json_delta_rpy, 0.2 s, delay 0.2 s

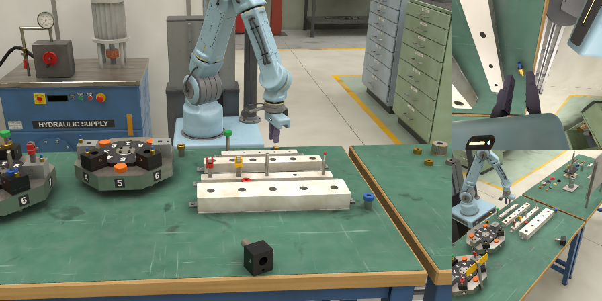R 300 224 45, -1 -1 -100, -95 -31 1, 21. Base. Camera 1800 0 655, -92 4 -40, 5 100 0

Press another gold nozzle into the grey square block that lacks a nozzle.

{"arm": {"position": {"x": 2.4, "y": -0.1, "z": -7.1}, "rotation": {"roll": 0.4, "pitch": -0.3, "yaw": 0.0}}}
